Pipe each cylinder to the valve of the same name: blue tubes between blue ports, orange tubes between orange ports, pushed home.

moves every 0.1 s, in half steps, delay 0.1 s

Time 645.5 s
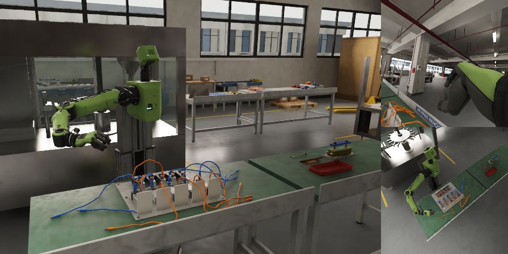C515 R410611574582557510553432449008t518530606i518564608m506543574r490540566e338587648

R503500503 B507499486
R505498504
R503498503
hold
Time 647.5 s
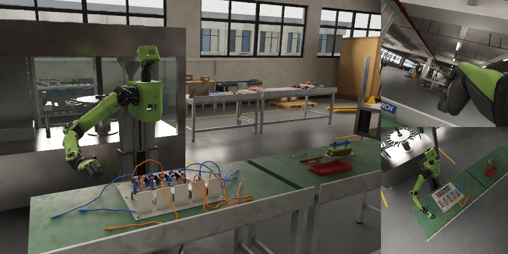C515 R410646556562561451525426438008t518530606i518564608m506543574r490540566e347621658

R510558478503532519500
R509560480507530518500
R508558482511528520500
R506556483512528523500
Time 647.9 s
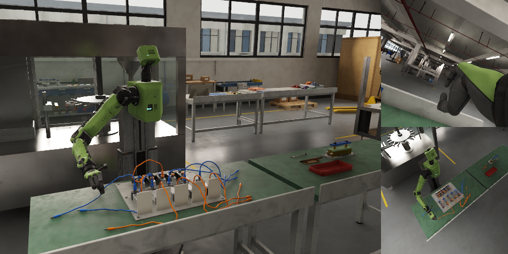C515 R411660551540571442519431430008t518530606i518564608m506543574r490540566e356632660

R507552485515524524500
R506550487517522525500
R507548490520520524500
R508546492520516524500
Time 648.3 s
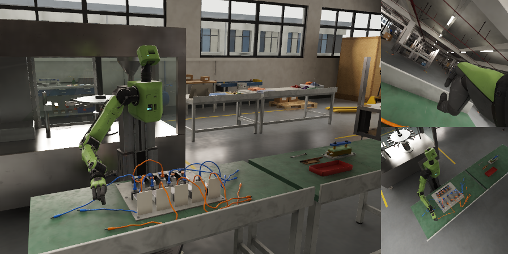C515 R412672548516583446517444419008t518530606i518564608m506543574r490540566e368639658

R506544496522514525500
R505542498524512524500
R507540499526508525500
R506538501526506525500
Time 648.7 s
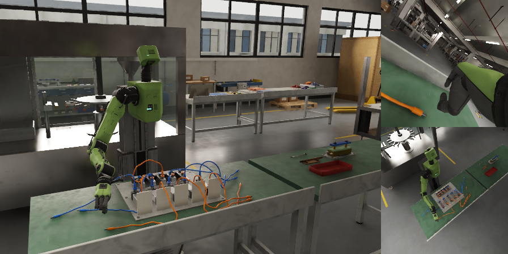C515 R412681547498591459517459410008t518530606i518564608m506543574r490540566e377641656

R506534505527502523500
R506530507527500523500
R506526507526498520500
R505520509523498517500
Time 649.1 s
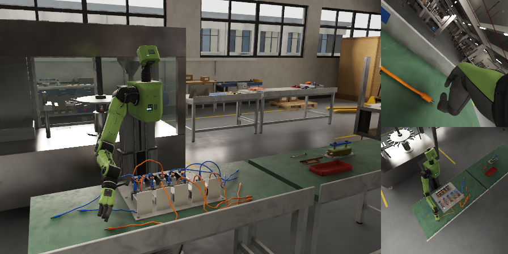C515 R413690549478596480521485403008t518530606i518564608m506543574r490540566e390640649

R503514508518498513500
R502508505512498508500
hold
R502500501502500501500
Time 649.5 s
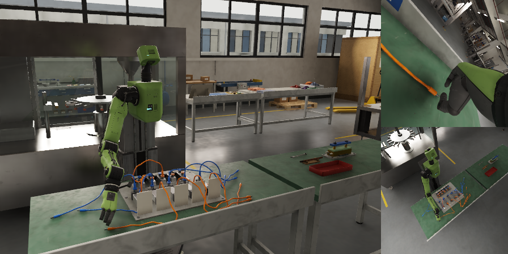C515 R413693551471595492523499403008t518530606i518564608m506543574r490540566e394639646

R500500500
hold
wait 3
R498500499
hold
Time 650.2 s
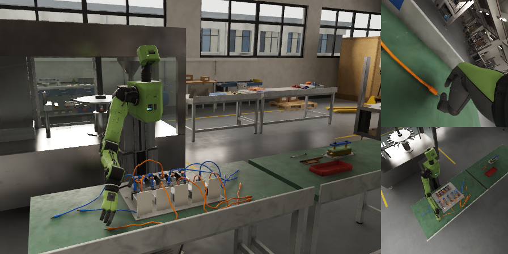C515 R413693551470595492523499403008t518530606i518564608m506543574r490540566e394639646

hold
hold
R511514505501498498500
R521528507502496496500
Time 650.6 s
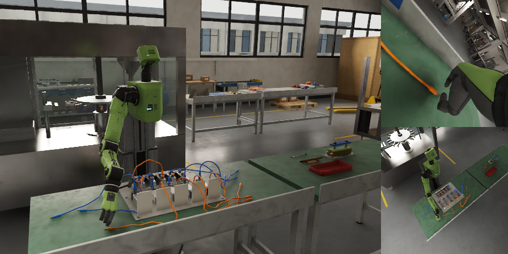C515 R414694551471595492524499403008t518530606i518564608m506543574r490540566e395639646

R519532506502496496500
R514528502500498496500
R510524502
R504518502
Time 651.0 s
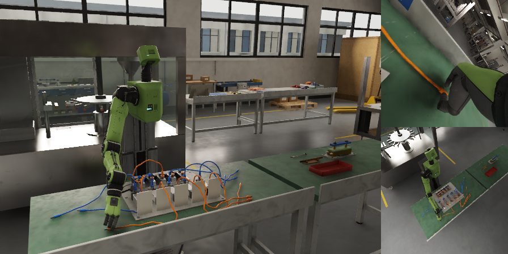C515 R417700552474596492525499403008t518530606i518564608m506543574r490540566e397640647

R500512500500500500500
R500508500
R500504500500500500500
hold
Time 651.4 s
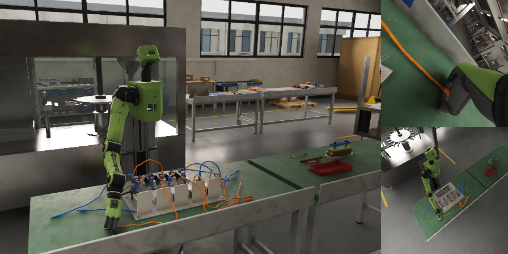C515 R417702552474596492526499403008t518530606i518564608m506543574r490540566e398639646

hold
Rt500505500i501495500
hold
Ri500495500
Ri500495500
Ri500495500
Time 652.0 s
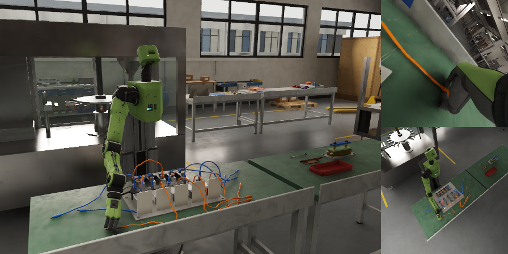C515 R417702552474596492526499403002t518534606i518560608m506543574r490540566e398639646

R499502502t500497500i500499500
Rt501509494i502491494m500501499r500500499
Rt502520487i504482487m501500497r500500497
Rt504527482i506476481
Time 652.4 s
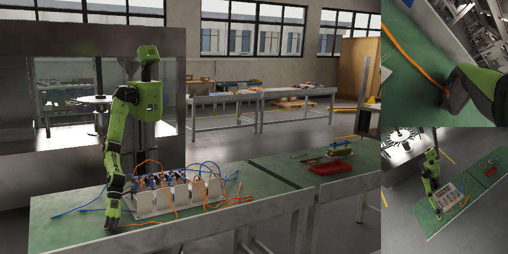C515 R417702552474596492526499403000t518535605i519557607m506543573r490540565e398639646

Rt503523485i505478483m500500497r500500497
Rt503520489i505479486m500500497r500500497
Rt502516492i504482489m500500497
Rt502511494i503486492m500500497r500500497
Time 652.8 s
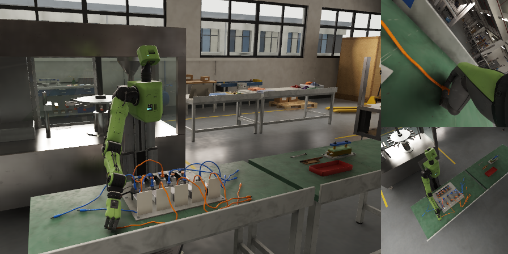C515 R417702552474596492526499403000t518537604i519557607m506543570r490541562e398639646

Rt502515492i504483489m500500497
Rt502518489i504481486m500500497r500501497
Rt503520487i505479484m500500497r500501497
Rt504523485i506477482
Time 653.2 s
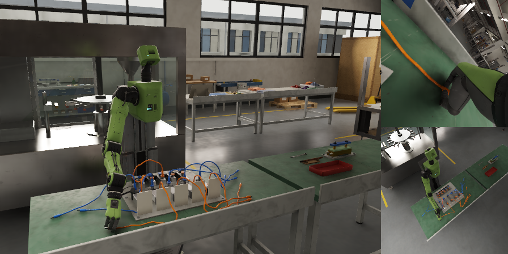C515 R417702552474596492526499403000t518537605i519557607m507543565r490541558e398639646

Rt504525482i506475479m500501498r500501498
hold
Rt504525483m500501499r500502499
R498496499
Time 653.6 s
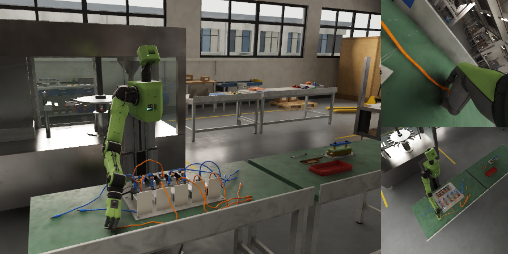C515 R417702552474596492526499403000t518537604i519557607m507544563r490542556e398639646

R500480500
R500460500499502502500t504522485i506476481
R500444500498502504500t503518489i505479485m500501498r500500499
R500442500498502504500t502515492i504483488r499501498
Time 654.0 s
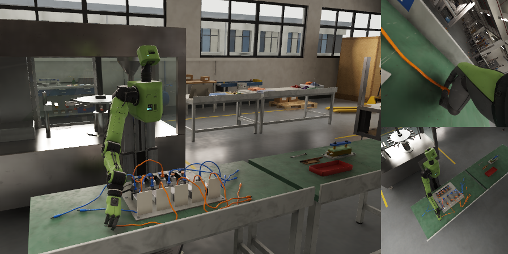C515 R417696552473596492525499403000t518537605i519557607m507545563r490544555e396640647

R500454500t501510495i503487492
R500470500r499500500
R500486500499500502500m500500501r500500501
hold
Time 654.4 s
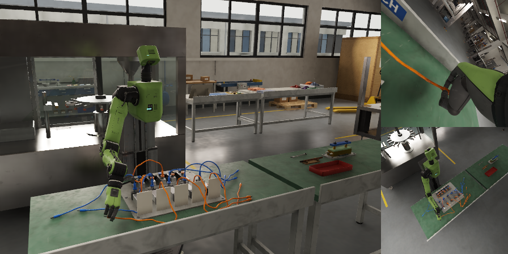C515 R417687552472595491524498403000t518536605i519556607m507546561r489544554e395639647

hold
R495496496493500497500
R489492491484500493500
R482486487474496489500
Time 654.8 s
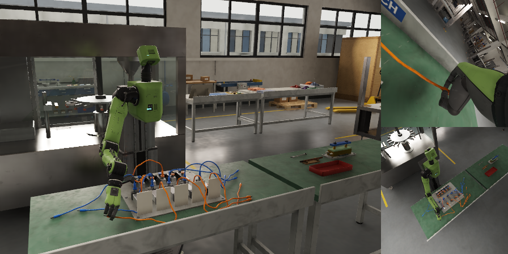C515 R417687552472595489524496403000t518536605i519556607m506546562r489544555e394640647

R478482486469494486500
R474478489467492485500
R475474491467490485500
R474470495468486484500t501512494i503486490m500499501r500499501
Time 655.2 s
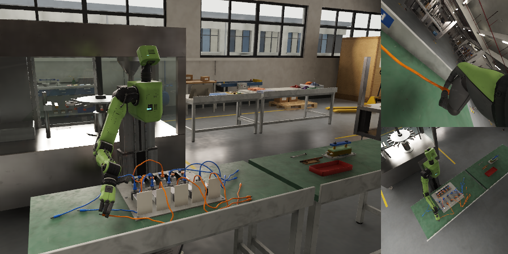C515 R413683548482593468526473407000t518536605i519556607m506546562r489544555e383641653

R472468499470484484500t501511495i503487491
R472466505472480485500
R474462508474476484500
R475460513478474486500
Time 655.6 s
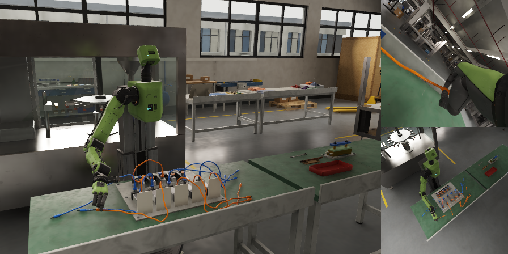C515 R407675547500583444534447422000t518536605i519556607m507545563r489543556e364637659

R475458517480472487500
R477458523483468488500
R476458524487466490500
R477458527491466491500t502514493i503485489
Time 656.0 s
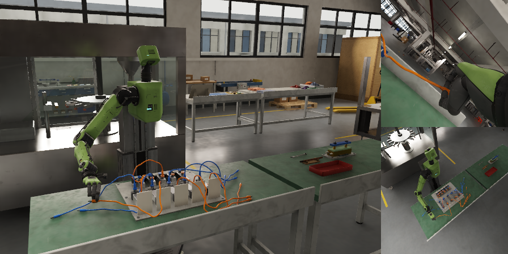C515 R403666550519574436542435437000t518536605i519556607m507545563r489543556e353630661

R478456530495464491500t502517491i504482487
R479456532497462492500t502513494i503486490m500501499r500501499
R480456535500462496500t502513493i503485489
R484456537503462497500t503516491i504482487
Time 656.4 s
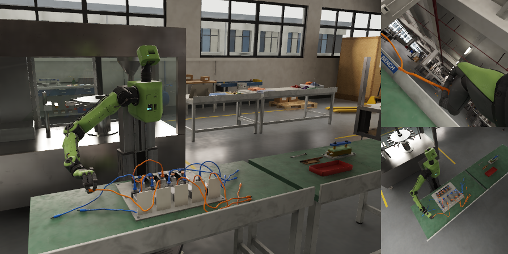C515 R398656558543569442554429456000t518536605i519556607m506545562r489544555e341613659

R487456538505464498500t503519489i505480485m500500501
R490456542509464500500t503522487i505478482r500499501
R492456542512464499500t503524484i506477479
R493458545513464499500t503525483i506476478
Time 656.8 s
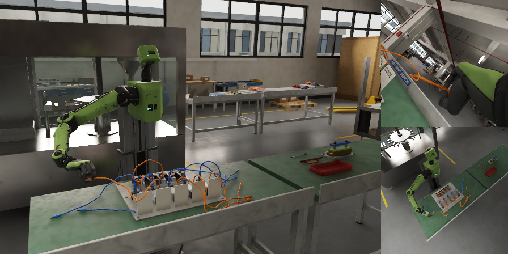C515 R396647566556571457563430467000t518536605i519556607m506545563r489544555e337603656

R494460548513464499500
R498462549515466500500
R501464551517466501500
R502466554519466502500
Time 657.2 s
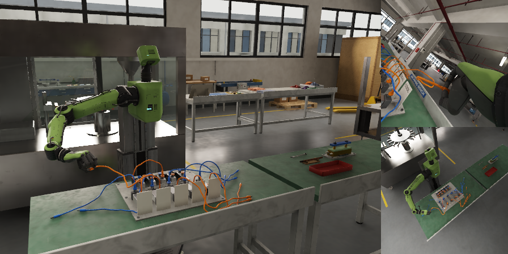C515 R395638578565574484571433479000t518537605i519556607m506545563r489543556e335588651

R504470554520468500500
R505472557522470501500
R504476559523470502500
R504480561523470502500
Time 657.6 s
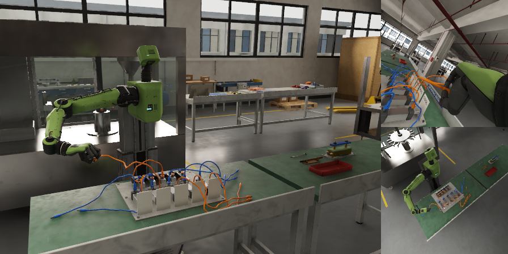C515 R396632591565575511576436487000t518537605i519556607m506545563r489543556e336581648

R504484561526472501500
R503488563529474500500t503521487i505478481m500500499r500501499
R502494564529476500500t503517491i505481485m500500498r500501498
R502502569529478498500t502513493i503484488m500501497
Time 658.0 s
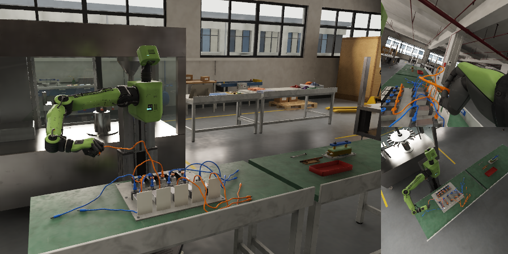C515 R397629605560570539578439490000t518537605i519556607m506545562r489544555e337577647

R505510572532482497500t502509496i503487491m500500499
R508522576534486498500t501510496
R511532579537492497500
R516542582536502494500t501511495m500500501r500500501
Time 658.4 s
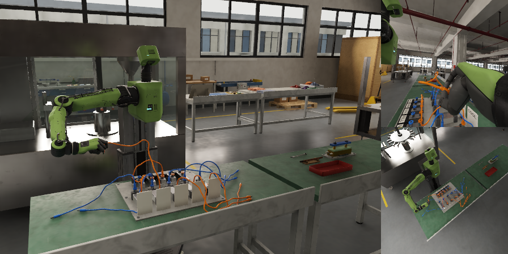C515 R398631620556558559578440486000t518535606i519556607m507546561r489544554e336580648

R519548581534508493500
R523548576532516492500t501515492i503485489m500500501
R529548568529522493500t502518490i504483487
R533546559526526496500t503520488i505481485
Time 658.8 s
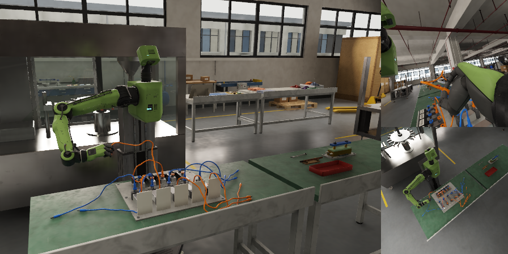C515 R402640638562538569574442466000t518535606i519556607m506546562r489544555e331591658

R533544550523528497500t503523486i505479482
R534540541520530496500t503525483i506477479
R534538533519532497500t503525482i506476478
R534534526519532497500t503525483
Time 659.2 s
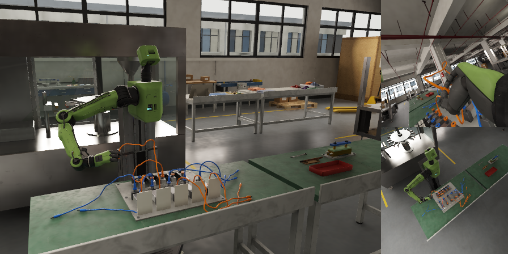C515 R410649649577523559561447441000t519537605i519556607m506546562r489544555e328604674

R532530521516530498500
R519518511511518500500
R505506502
Rt503523485i506476480
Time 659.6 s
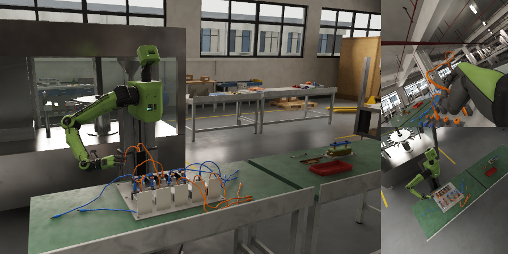C515 R417655653588515545547455424000t519537605i519556607m506546562r489544555e329613688

Rt502519488i505479483m500500499
R500500500t501515492i504482487m500501498r500501499
Rt500511495i503486490
Rt500510496i503487491m500499500
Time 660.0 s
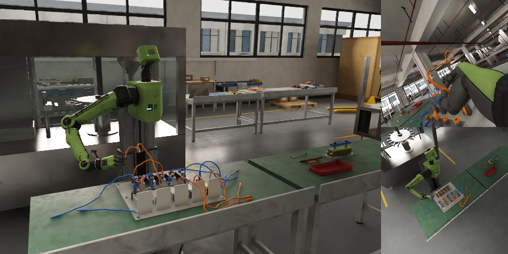C515 R417655652588515545547455424000t519537605i519556607m506546561r489544555e329613688

Rt500510495m500499501r500499500
R505504502503506499500
R518516508509518500500
R530526511516528498500
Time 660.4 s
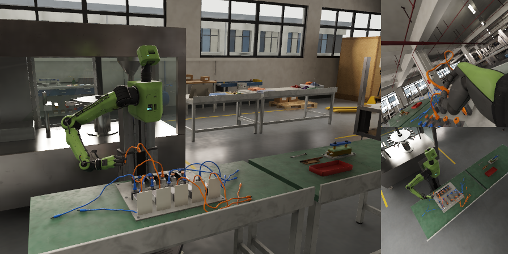C515 R418656653590514542544456421000t519535606i519556607m507545561r489543555e330616692

R533528510518532499500
R534528507520532500500t500514492i503485489m500500501r500500501
R534528502522530499500t501518490i504483487
R532526501522530499500t502520488i505481485
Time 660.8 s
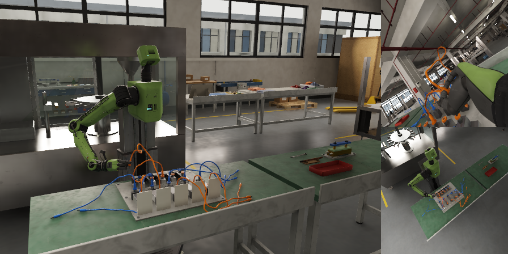C515 R424661654597509524526467409000t519535606i519556607m507545561r489543555e335623705

R533526499522530499500t502521488i505480484
R533524499522528499500t502520488
R532524497522528499500t502522486i506478482
R530522496523526497500t502525483i505477483
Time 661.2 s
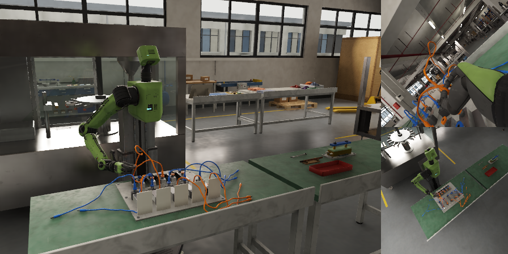C515 R432667653600505503504483401000t519536606i519556607m506545562r489543556e344631720

R528520495523522497500t502521487i505480487m500500499r500501499
R524516495519518497500t501517490i504483489r500501498
R519510497514512498500t501513493i503486492r500501499
R512506499509508500500
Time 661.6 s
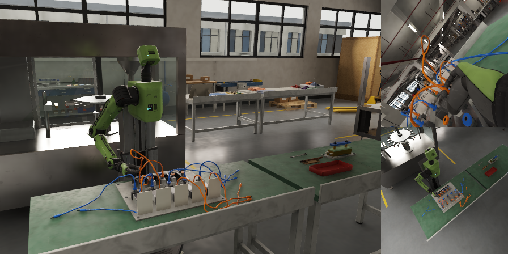C515 R438671651599504486486500401000t519537606i519556608m507545561r489544555e355636731

R504502500504504500500
Rt501514492m500500501r500499501
hold
hold
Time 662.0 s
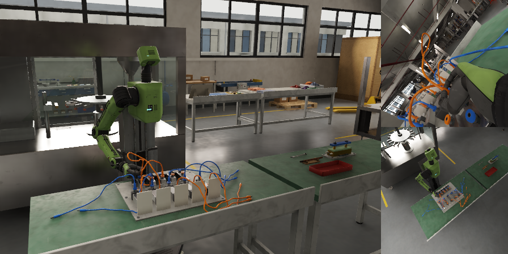C515 R439672651598504483483505402000t519536606i518556608m507545562r489543555e357637734

hold
hold
hold
hold
